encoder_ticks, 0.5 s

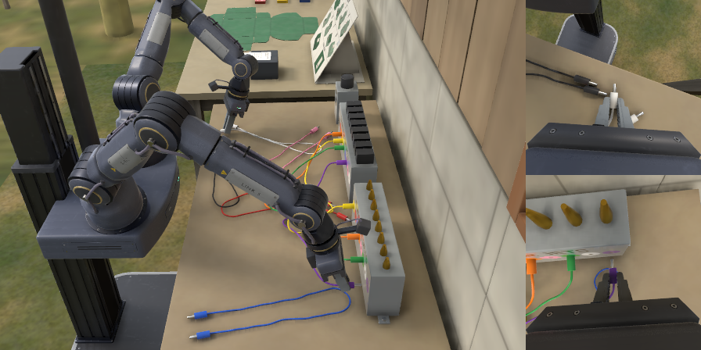R joints 15 41 -7 74 -10 39 -17, 616 -401 880, 35 0 -94, 0 -100 0, 12. L joints 66 38 53 116 -52 70 -145, 299 335 827, -33 -9 -94, -26 96 0, 12. Torso joints 481. Base. Camera 504 -1189 1741, -5 81 -59, 100 3 -4
2222,2517,1969,2889,1936,2493,1855,12,2797,2475,2654,3364,1461,2844,404,12,481,0,0,2048

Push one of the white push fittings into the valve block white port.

2219,2561,1973,2814,1940,2522,1857,0,2899,2380,2691,3299,1632,2850,511,0,481,0,0,2048
